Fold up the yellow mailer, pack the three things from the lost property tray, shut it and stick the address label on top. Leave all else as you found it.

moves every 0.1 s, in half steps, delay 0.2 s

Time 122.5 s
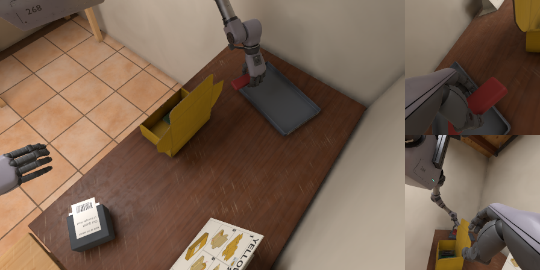C561 R401657316540564565575436517040t515519625i523575626m505574625r487574622l466575609e306631332 L558722441497598521459480589043t515485624i523426626m505428625r487429622l468432609e503627501

L400484488516512507500
L401482484510510505500
L403482481504506502500
L403482473498504502500
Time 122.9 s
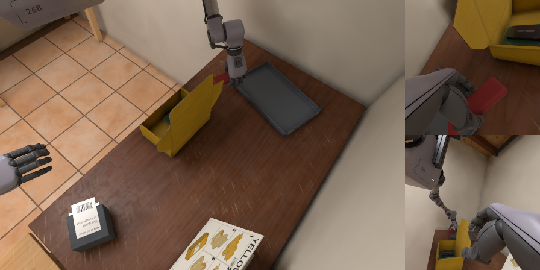C561 R401657316540564565575436517040t515519625i523575626m505574625r487574622l466575609e306632332 L537718440495593535469465588043t515485624i523426626m505428625r487429622l468432609e499623505

L406484469494504500500
L408486461490504497500
L410488455486504497500
L417490445482502497500
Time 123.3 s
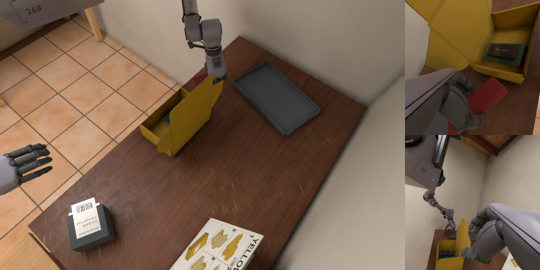C561 R401657316540564565575436517040t515519625i523575626m505574625r487574622l466575609e306631332 L516714433497594533471467590043t515485624i523426626m505428625r487429622l468432609e486629510

L423496440480502499500
L432502432480504499500
L440506427480504499500
L446510419478504501500
